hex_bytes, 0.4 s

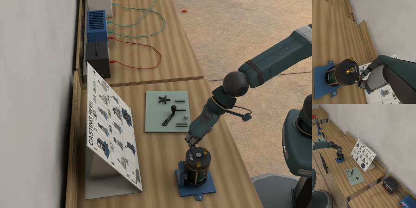R 126 801 718, -16 97 19, -76 0 -65, 1, tips 15 35 125, 16 59 126, 6 44 67. Base. Camera 969, 0 66 75, 100 0 0

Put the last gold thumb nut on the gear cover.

81580A87C7F57FE824FFF800800800800800800800800800800800800
